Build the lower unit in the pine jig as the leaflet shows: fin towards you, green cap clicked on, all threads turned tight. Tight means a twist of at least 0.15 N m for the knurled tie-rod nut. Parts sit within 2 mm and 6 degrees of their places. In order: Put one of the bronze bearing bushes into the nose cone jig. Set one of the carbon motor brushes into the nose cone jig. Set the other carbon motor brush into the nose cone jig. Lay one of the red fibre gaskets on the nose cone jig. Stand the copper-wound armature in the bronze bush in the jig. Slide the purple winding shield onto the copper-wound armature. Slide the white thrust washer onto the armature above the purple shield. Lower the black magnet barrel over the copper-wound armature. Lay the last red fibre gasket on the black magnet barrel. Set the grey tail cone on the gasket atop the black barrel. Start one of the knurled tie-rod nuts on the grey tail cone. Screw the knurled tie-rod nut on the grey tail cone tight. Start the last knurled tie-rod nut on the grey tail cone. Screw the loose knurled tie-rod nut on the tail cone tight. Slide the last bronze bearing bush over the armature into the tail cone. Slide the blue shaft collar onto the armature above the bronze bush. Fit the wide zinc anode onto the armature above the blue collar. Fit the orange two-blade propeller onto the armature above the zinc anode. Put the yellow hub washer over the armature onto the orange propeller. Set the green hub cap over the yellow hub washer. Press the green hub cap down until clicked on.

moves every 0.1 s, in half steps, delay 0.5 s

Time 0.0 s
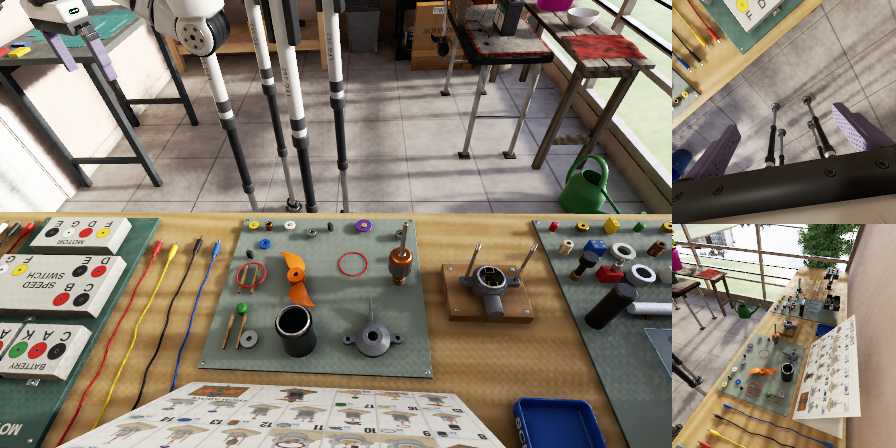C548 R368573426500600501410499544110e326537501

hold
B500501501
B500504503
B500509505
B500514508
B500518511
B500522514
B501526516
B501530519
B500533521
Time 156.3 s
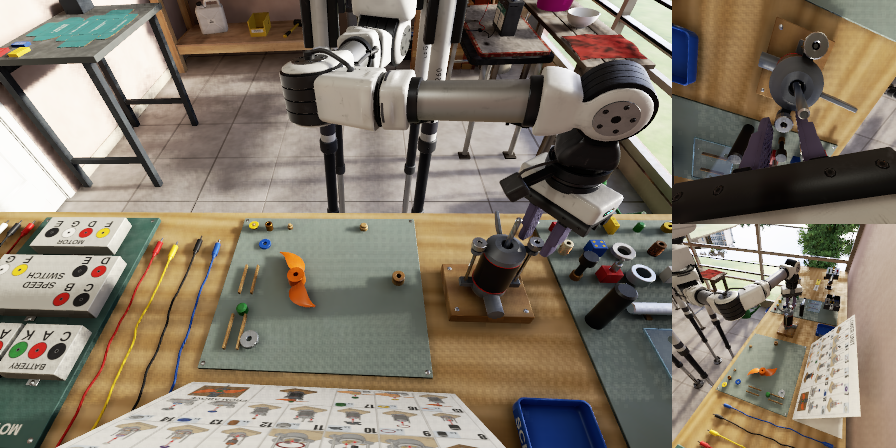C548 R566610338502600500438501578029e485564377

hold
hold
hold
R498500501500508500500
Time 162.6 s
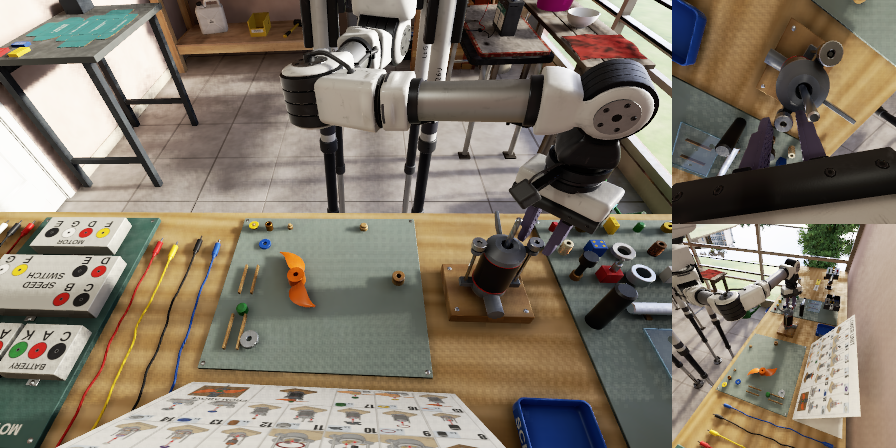C548 R566610338501600499434502575029e485564377

hold
hold
hold
R500502500500524500500
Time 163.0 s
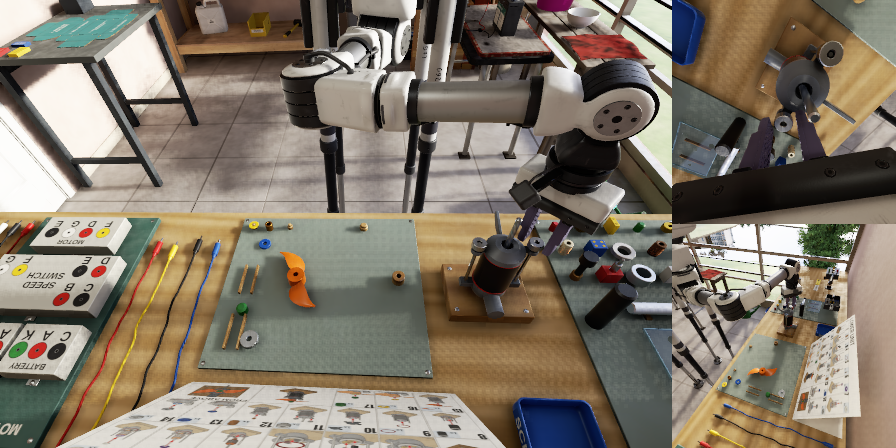C548 R566610338502600500434501575023e485564377

R501502502500566500500
R500502500502596499500e500498500
R500500500504604499500
R500500500504606499500
R500500500502606499500
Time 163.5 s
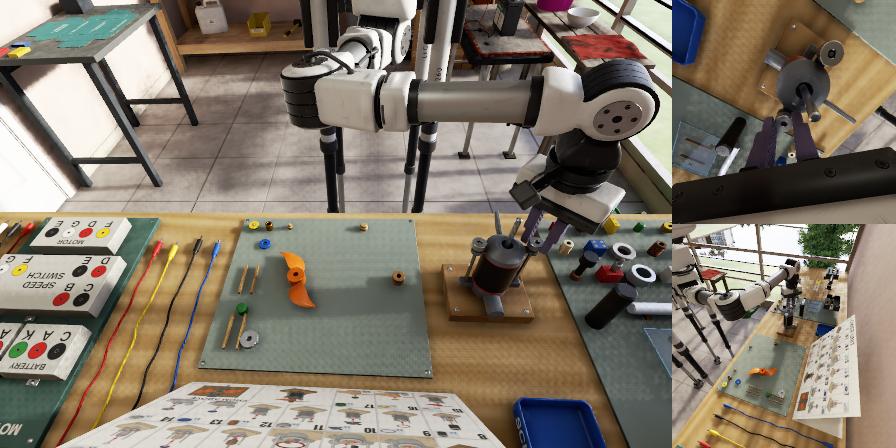C548 R566610338502600499439501580020e485564377

R500500500502606499500
R500500500501606498500
R500500500501606498500
R499500498504606499500
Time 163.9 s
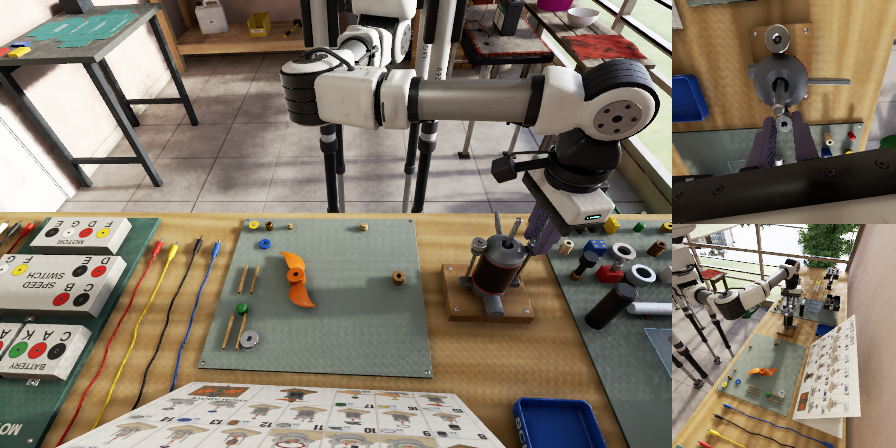C548 R566610338501600500509500600020e485562377

R499500498504606499500
R499500498501608498500
R499500498501608498500
R498500499501606498500
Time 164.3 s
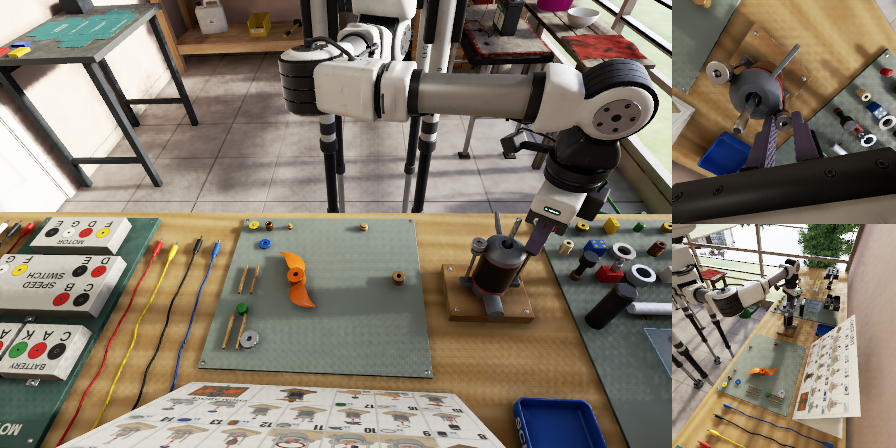C548 R566610338501600499576500565020e485559378

R498500499502606499500e499488504
R498500499502606499500
R498500499504606499500
R498500499504606499500
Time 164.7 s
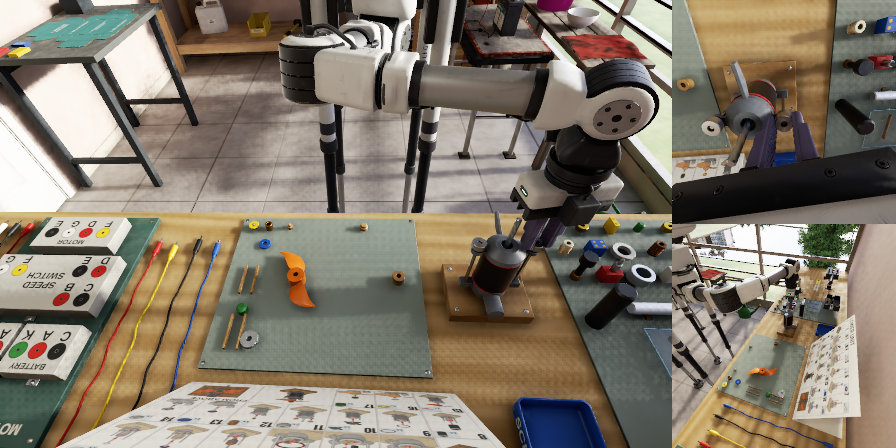C548 R566610338501600499600498491020e485555379

R498500499502606499500
R498500499502608499500
R496500499502584499500
R496500499502542499500
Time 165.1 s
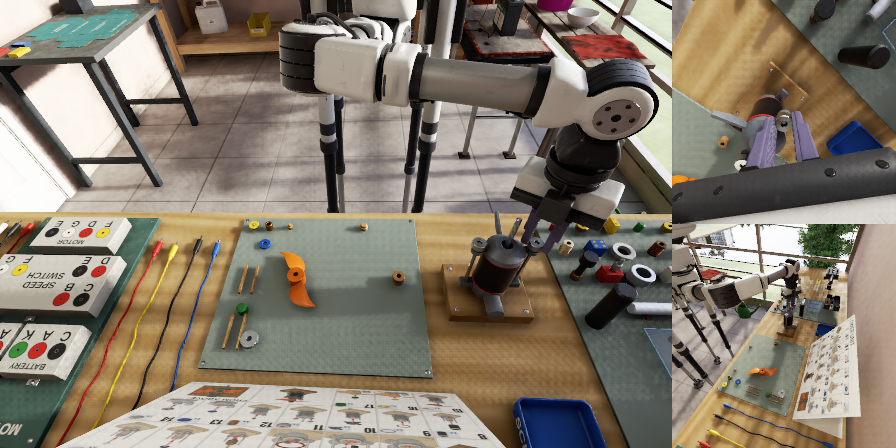C548 R566610338502600499565498424020e485551379

hold
hold
R500500500500500500500
hold
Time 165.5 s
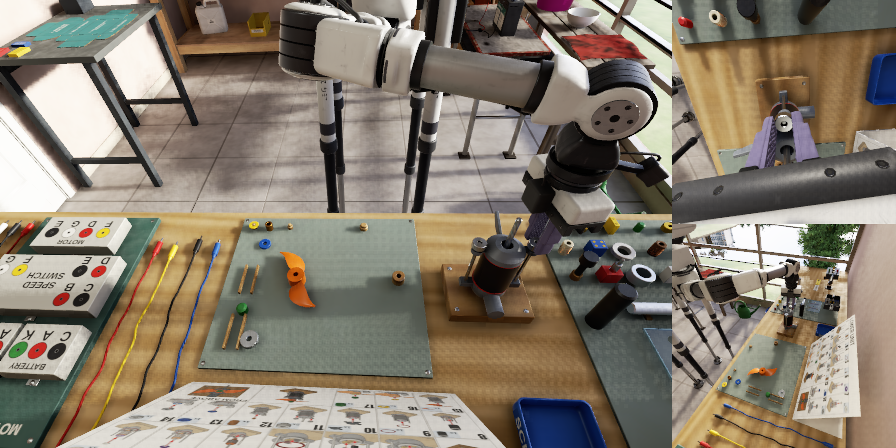C548 R566610338502600499498499400020e486546381

hold
hold
R498500501500498500510
R498500501500500500509
R500500500500500500500
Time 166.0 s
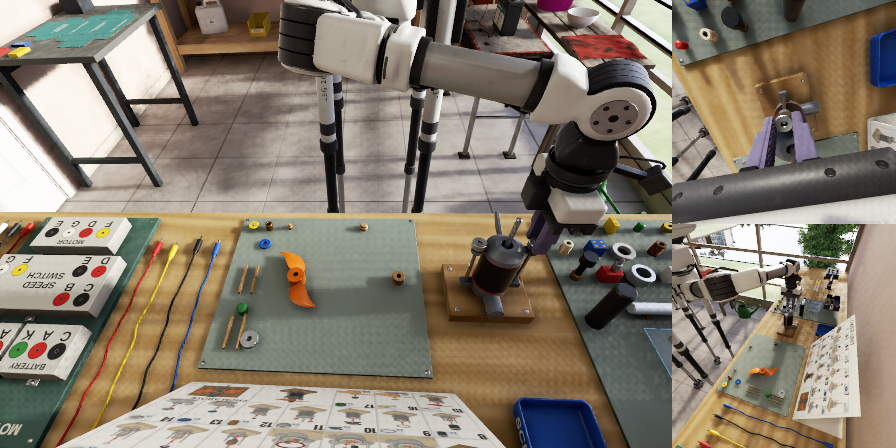C548 R566610338502600499492499400020e486546381

R500500500
R500500500500496500500
R498500501499464502500
R498498499499422502500
R499500498499400502500
R500500500498396501500
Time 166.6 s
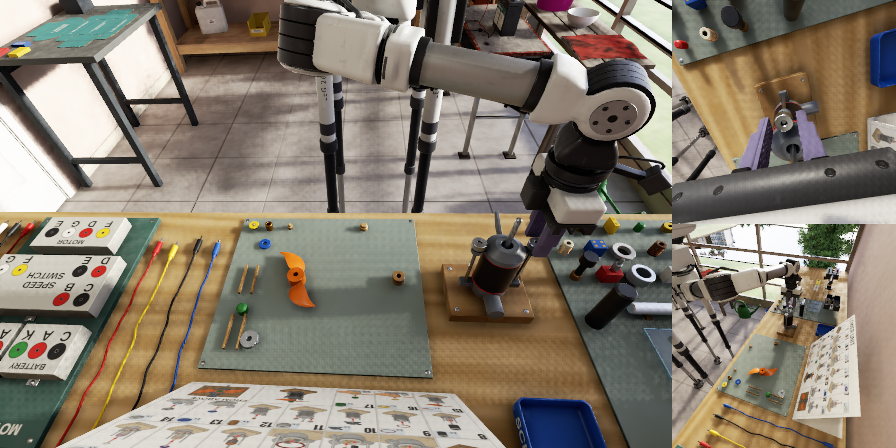C548 R566610338502600499492499400030e486546381

R501500502498394501500
R498500501496394501500
R500500500496394501500
R500500500497394503500
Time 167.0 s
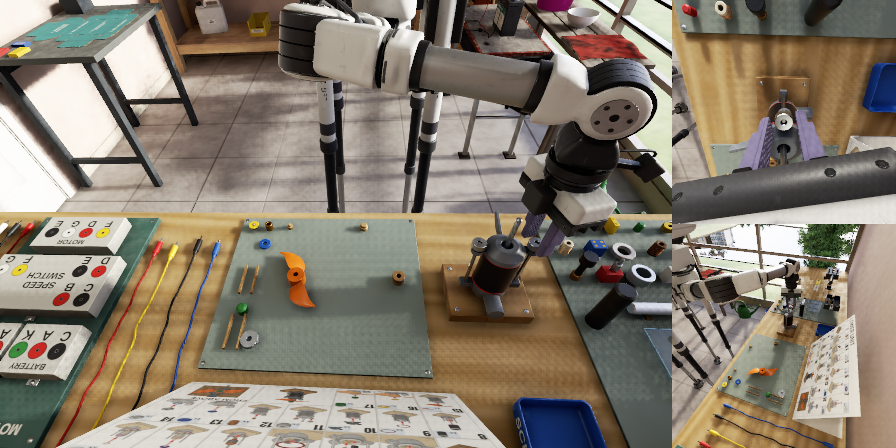C548 R566610338501600499538499408029e486549380

R502502499499394502500
R502500499498394501500
R499500498498394501500
R498502501498394501500
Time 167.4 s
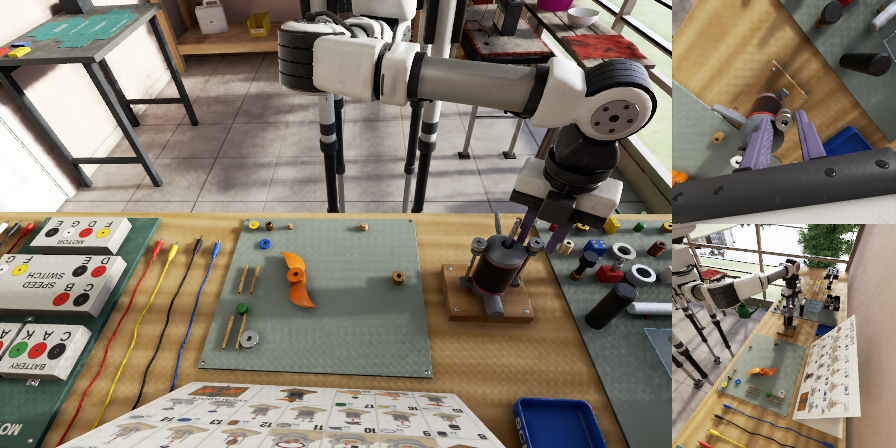C548 R566610338502600499592498462029e485553379

R500500500498394501500e497522497
R500500500496394501500
R500500500496394501500
R500500500498394501500
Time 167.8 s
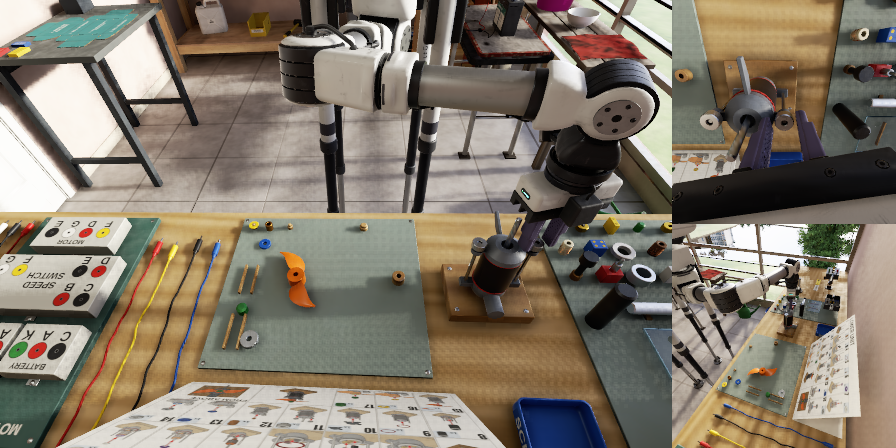C548 R566610338501600499592499538029e485557378

R500500500499394502500
R502502501497394503500
R501500502498394501500
R500500500498394501500
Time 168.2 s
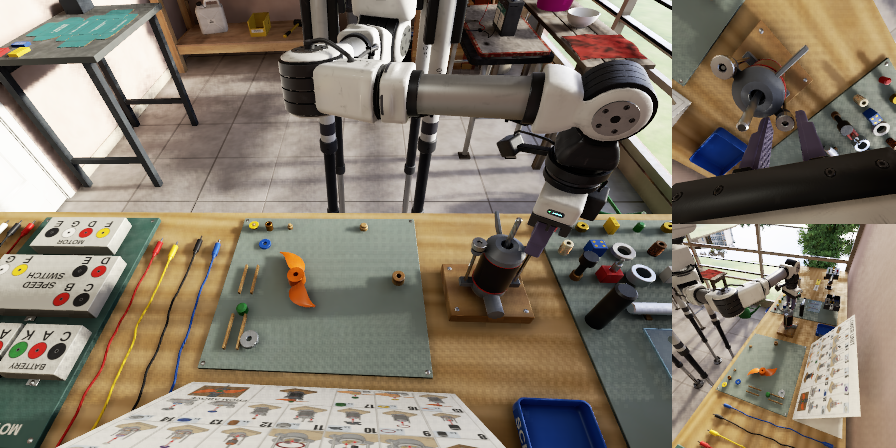C548 R566610338502600499538500592029e484561378

R499500498498394501500
R500500500498394501500
R500500500498394501500
R498500501496396501500
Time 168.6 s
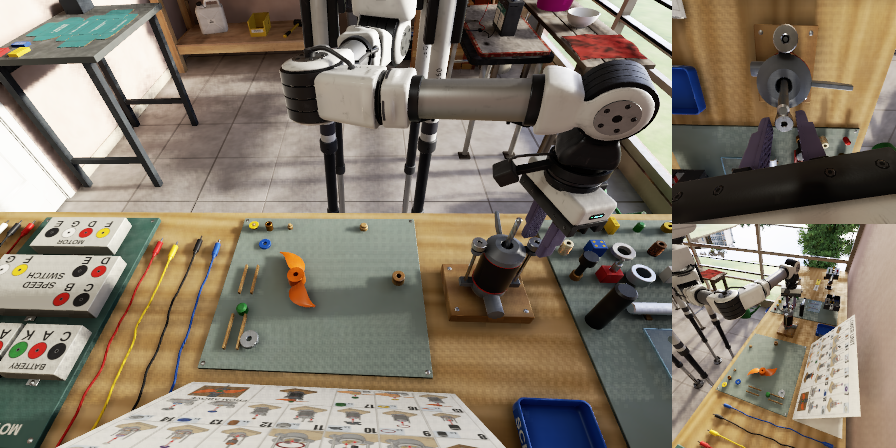C548 R566610339501600499462501592029e485563377

R500502500498428501500
hold
R499502498500494500500
R499502498500500500481
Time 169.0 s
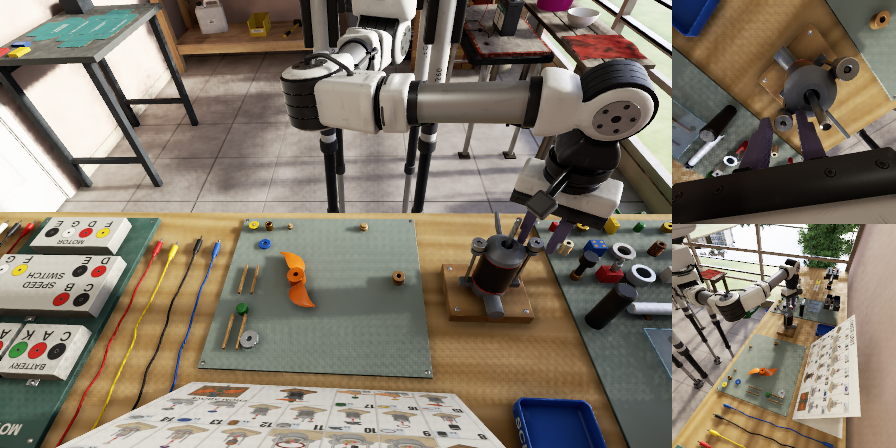C548 R566610338502600500408502538029e485565377

hold
hold
hold
hold
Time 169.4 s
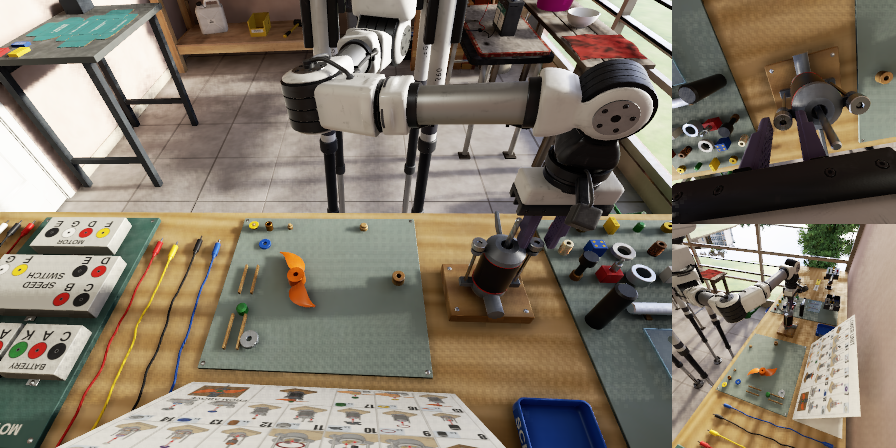C548 R566610338502600500400502507029e485566377

hold
R498500501500502500500
R498500501500536500500e498502501
R498500501502578499500
R498500501502600499500
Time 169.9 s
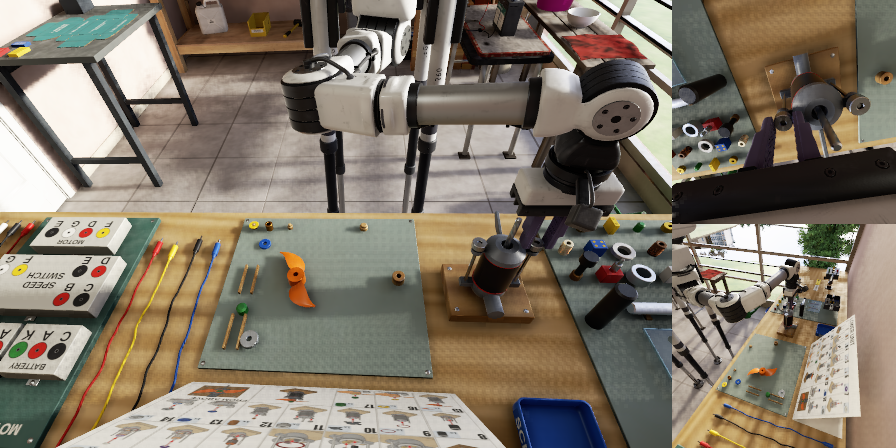C548 R566610338502600500400502507020e485566376

R498500501502606499500
R498500501504608499500
R498500501504608499500
R498500501504608499500e502496499
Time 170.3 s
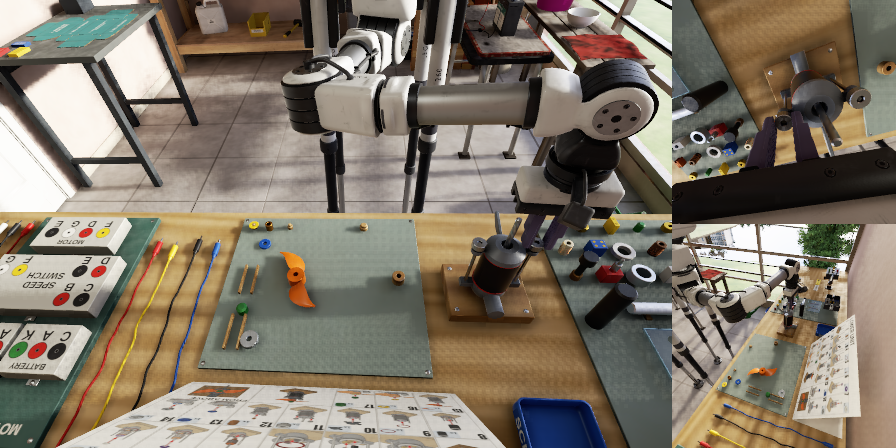C548 R566610338502600499406502533020e485566377

R498500501504608499500
R498500501504608499500
R498500501502608499500
R498500499504608501500
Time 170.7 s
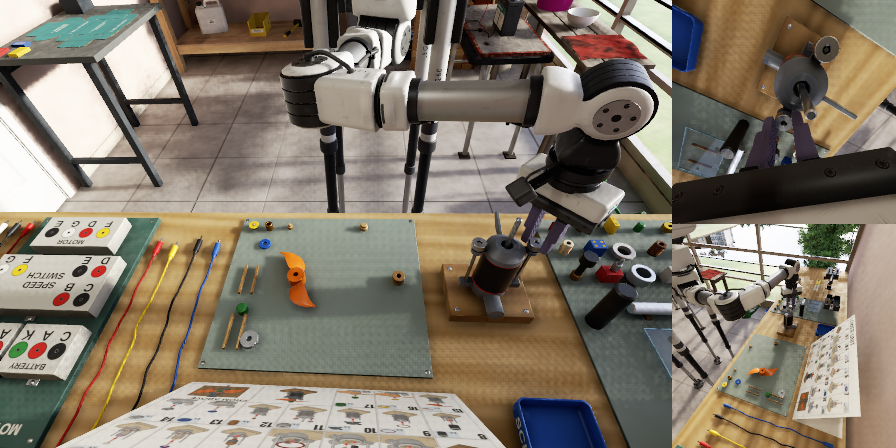C548 R566610338502600499456502590020e485563377

R498500501504606499500
R498500499504606499500
R498500501502608499500
R498500501502608499500
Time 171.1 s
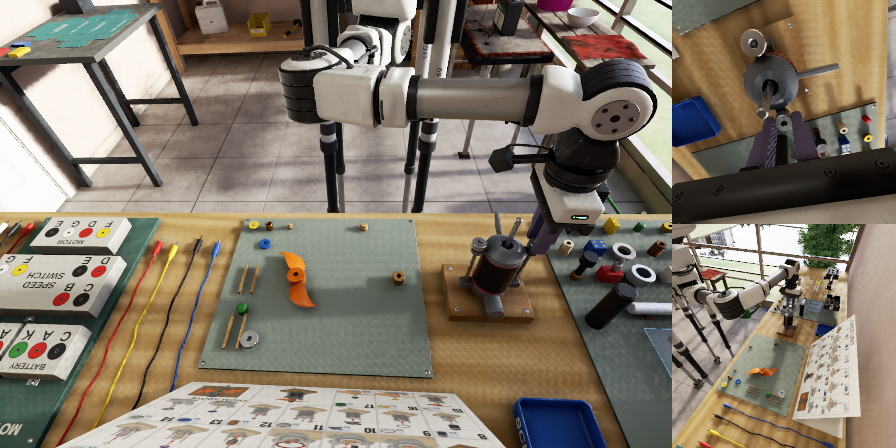C548 R566610338502600499533501594020e484561377

R498500499504608499500
R498500499504608499500
R498500499502606499500e501486504
R498500499502606499500
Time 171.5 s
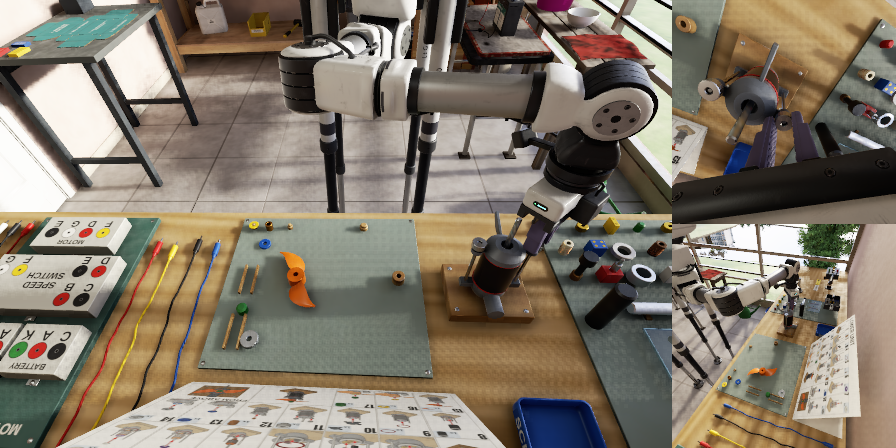C548 R566610338502600499590499543020e485558378

R498500499502608499500
R498498501502608499500
R498498499502608499500
R498498499504608499500
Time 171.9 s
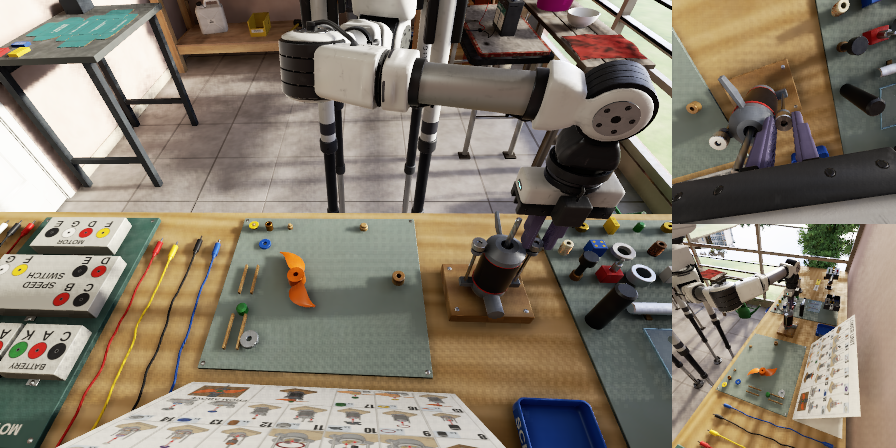C548 R566610338501600499594498467020e485554379

R498498499504604499500
R498498499502572499500
R498498499500530500500
hold
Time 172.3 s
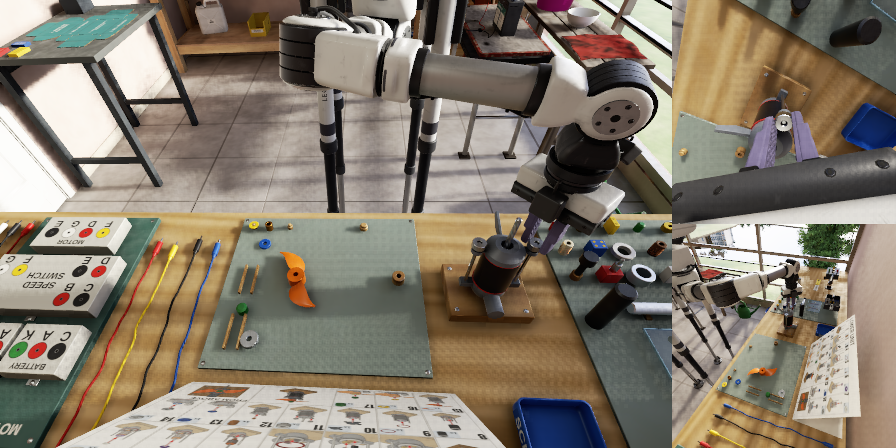C548 R566610338501600499543498410020e485549380

hold
R500500500
hold
hold
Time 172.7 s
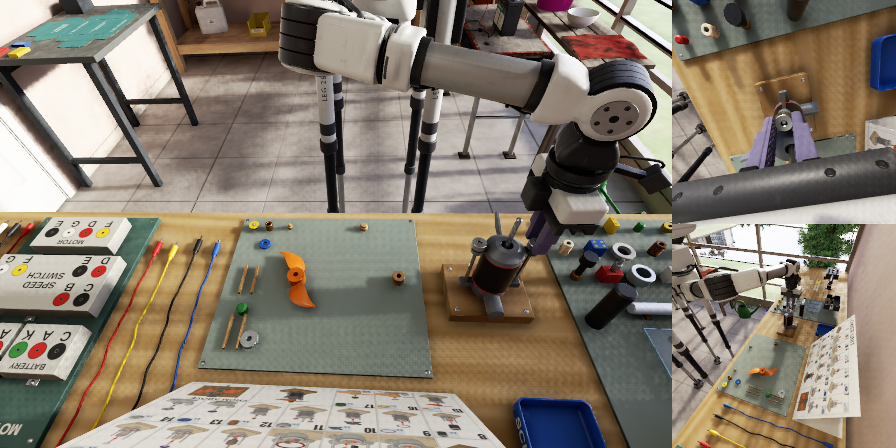C548 R566610338502600499493499400020e486546381

hold
R500500500500500500510
R500500500500500500509
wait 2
R500500500500490500500
R498500501498452501500
R498498499498416501500
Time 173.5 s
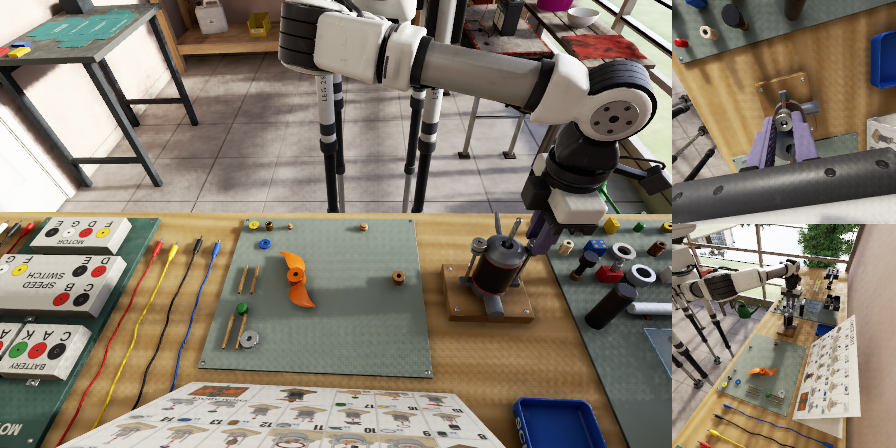C548 R566610338502600499493499400027e486546381

R499498498499398502500
R500500500497394503500
R501502502496394501500
R500500500498394501500
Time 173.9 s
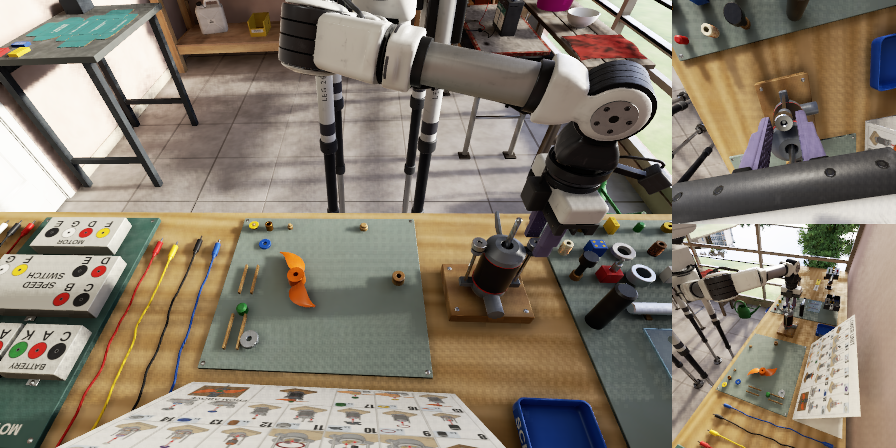C548 R566610338502600499508499400029e486547381

R500500500498394501500
R499500498499394502500
R500500500497394503500
R502500499498394501500
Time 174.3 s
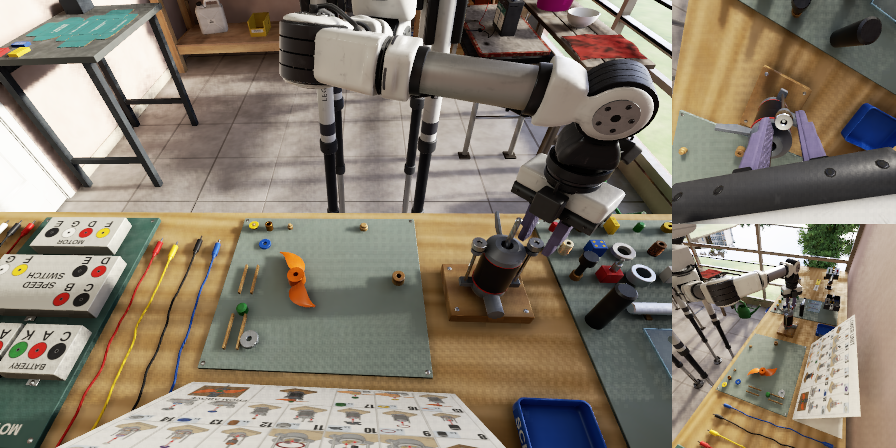C548 R566610338501600499575498434029e485551380

R500500500498394501500
R500500500498394501500e500526494
R501500502498394501500
R500502500496394501500
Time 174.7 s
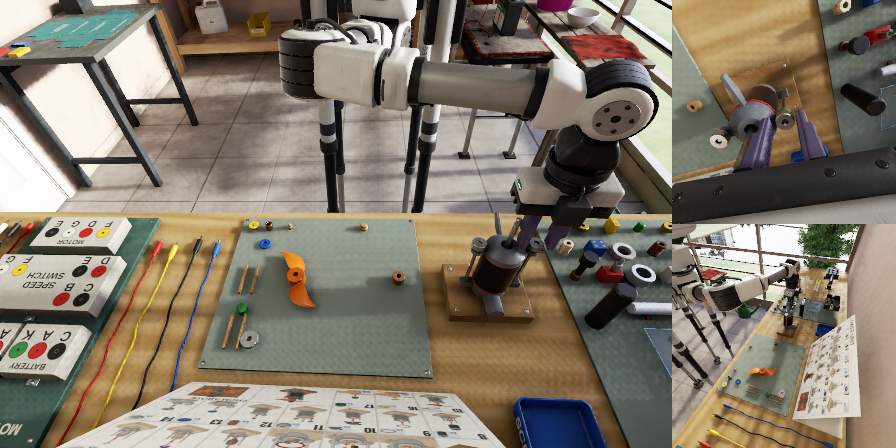C548 R566610338501600499600499506029e485555379

R500500500496394501500
R500500500498394501500
R500500500498394501500
R500502500498394501500
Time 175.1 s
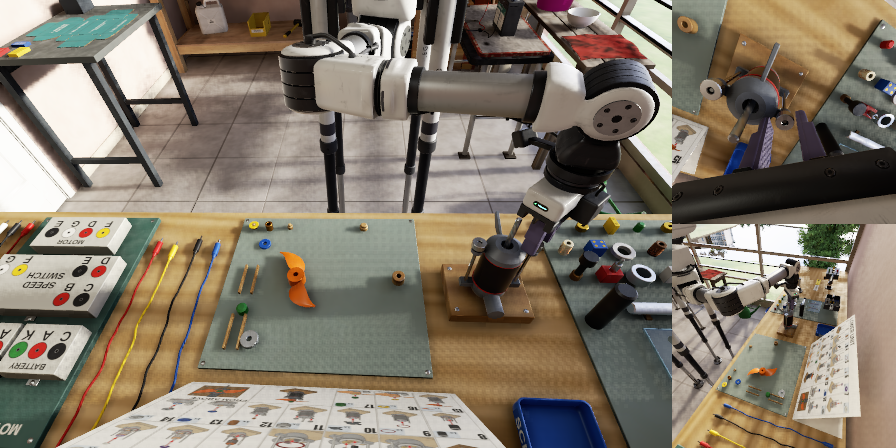C548 R566610338502600500566499575029e485560378

R501500502497394503500
R500500500497394503500
R500500500498394501500
R500500500498394501500
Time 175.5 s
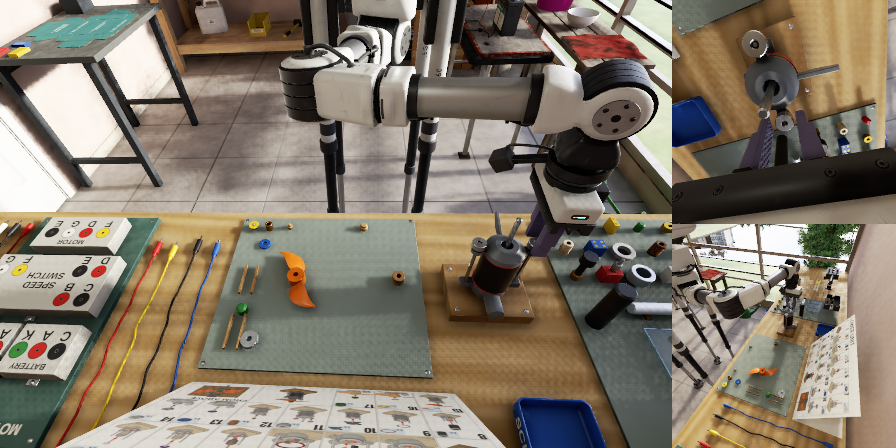C548 R566610338502600499494501600029e485563377

R500500500498394501500
R499500498499404502500
R500500500498442501500
hold
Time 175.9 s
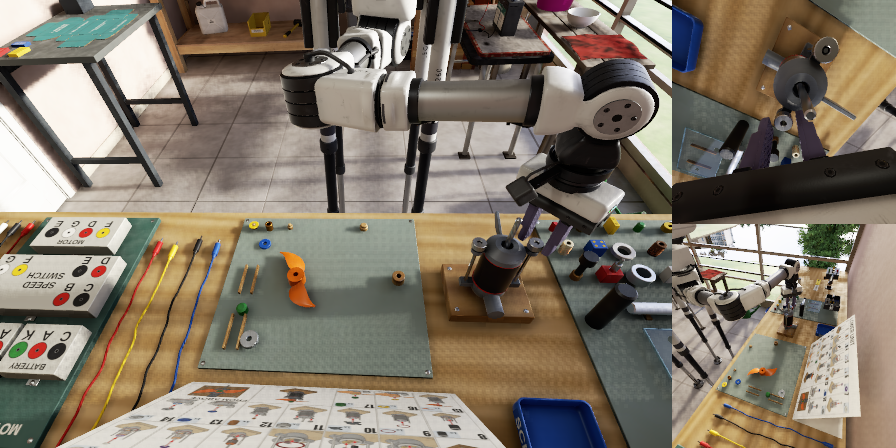C548 R566610338502600499425502566029e485565377

R498500501500498500500
R499500498500500500482
hold
R500500500
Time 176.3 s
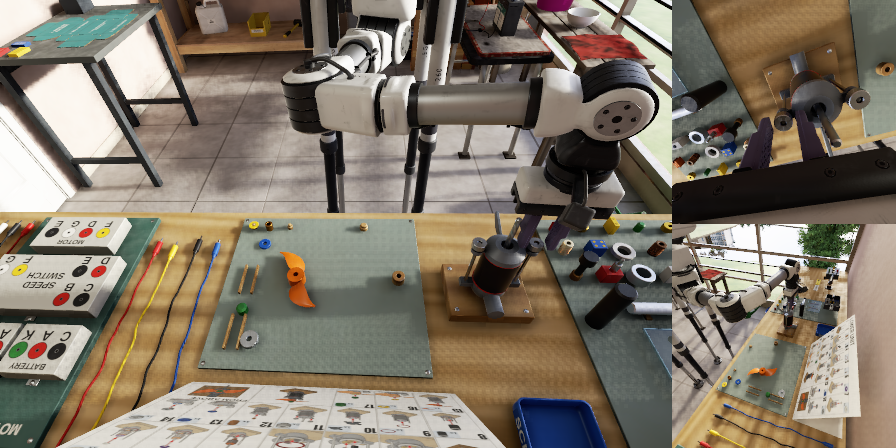C548 R566610338502600499400502508029e485566376

hold
hold
hold
R498500501501508502500
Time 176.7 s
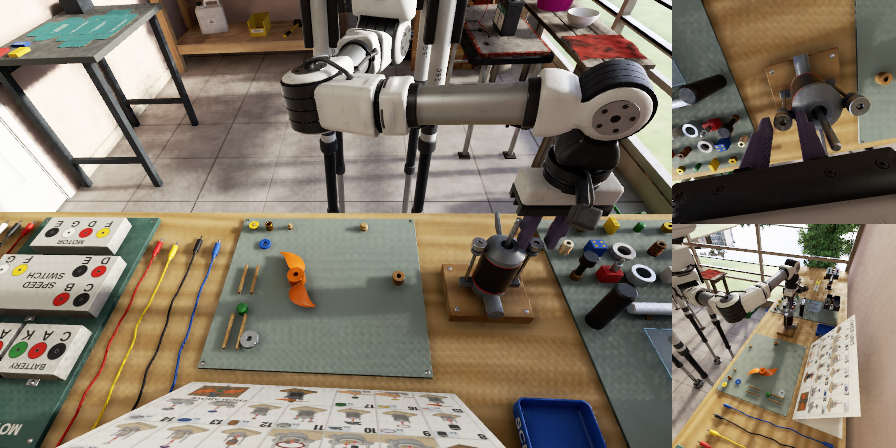C548 R566610338502600499400502507029e485566377

R498500501502542501500
R498500501502574499500e500500500
R498500501502590499500
R498500501502590499500
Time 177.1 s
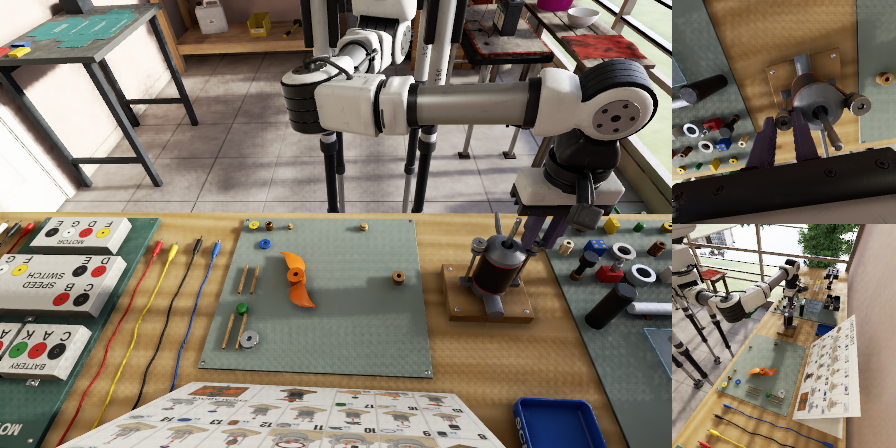C548 R566610338502600499400502507020e485566377

R498500501502582499500
R498500501502574499500
R498500501502570499500
R500500500502568499500
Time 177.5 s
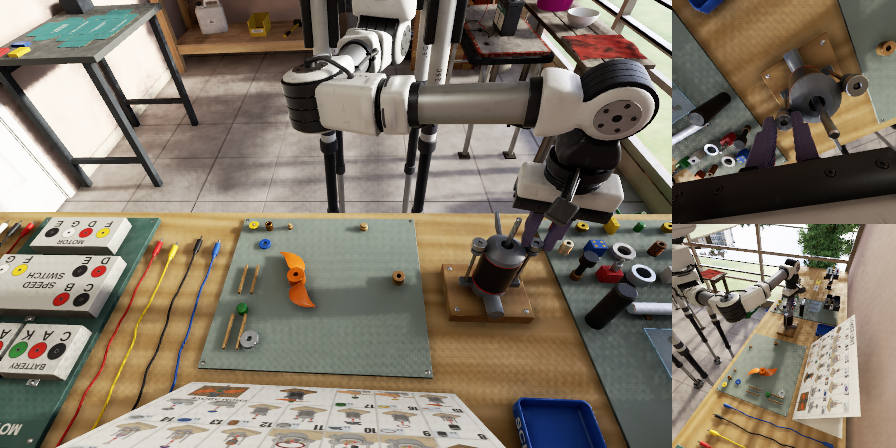C548 R566610338501600499413502550020e485566377

R500500500502568499500
R500500500502568499500
R500500500502568499500
R500500500502564499500
